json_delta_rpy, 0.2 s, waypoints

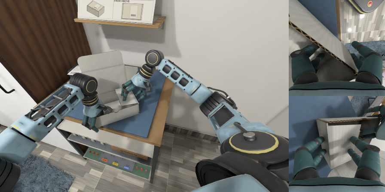R 525 -228 90, 13 52 -85, 11 84 53, 61, tips 19 -38 131, 19 39 131, -19 38 131, -19 -38 131. L 518 -51 28, -1 1 -100, -57 82 1, 70, tips 18 43 129, 19 -43 130, -19 -42 129, -19 43 129. Base. Head -33 43. Camera 119 -46 508, 61 -40 -68, -54 -84 0

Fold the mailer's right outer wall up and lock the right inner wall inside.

{"right": {"position": {"x": 1.9, "y": 0.4, "z": -2.7}, "rotation": {"roll": -2.1, "pitch": 0.3, "yaw": -0.3}, "grip": 0.56, "thumb": {"thumb_x": 0.0, "thumb_y": -0.1, "thumb_z": 0.0}, "index": {"index_x": 0.0, "index_y": 0.8, "index_z": 0.1}, "middle": {"middle_x": 0.0, "middle_y": 0.3, "middle_z": 0.0}, "ring": {"ring_x": 0.0, "ring_y": -0.5, "ring_z": 0.0}}, "left": {"position": {"x": -0.4, "y": 1.3, "z": -8.9}, "rotation": {"roll": 1.7, "pitch": 1.0, "yaw": 0.0}, "grip": 0.60, "thumb": {"thumb_x": 0.0, "thumb_y": 0.3, "thumb_z": 0.2}, "index": {"index_x": 0.0, "index_y": 3.0, "index_z": 1.1}, "middle": {"middle_x": 0.0, "middle_y": -4.4, "middle_z": 0.1}, "ring": {"ring_x": 0.0, "ring_y": -1.0, "ring_z": -0.4}}, "base": {"forward": -0.1, "left": -0.1, "turn_left": 0.0}}
